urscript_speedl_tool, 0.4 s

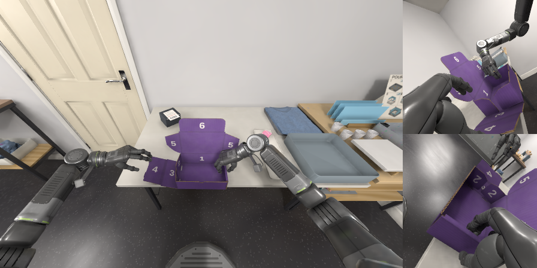R 116 578 363, -2 100 4, -100 -2 2, 26, tips 15 26 124, 23 67 125, 6 67 125, -10 40 65, -22 39 59. L -261 502 347, 63 76 17, -73 65 -19, 78, tips 15 -2 125, 23 -93 127, 6 -97 125, -10 -40 66, -21 -39 60. Base. Head 0 41. Camera 1409, 0 68 73, 100 0 0

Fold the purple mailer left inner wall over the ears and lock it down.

speedl(in_tool([0.001, 0.000, -0.001, 0.00, 0.00, 0.00]), a=5) # right
rq_move(186) # right
set_thumb([0.000, 0.000, 0.000]) # right
set_index([0.000, 0.000, 0.000]) # right
set_middle([0.000, 0.000, 0.000]) # right
set_ring([0.000, 0.000, 0.000]) # right
set_little([0.000, 0.000, 0.000]) # right
speedl(in_tool([-0.012, 0.038, 0.134, -0.10, 0.05, 0.05]), a=5) # left
rq_move(110) # left
set_thumb([0.000, -0.021, 0.001]) # left
set_index([-0.001, 0.030, 0.000]) # left
set_middle([0.000, 0.021, 0.000]) # left
set_ring([0.000, 0.000, 0.000]) # left
set_little([0.000, 0.000, 0.000]) # left
set_base([0.000, 0.000, 0.000])
set_head([0.00, 0.00])
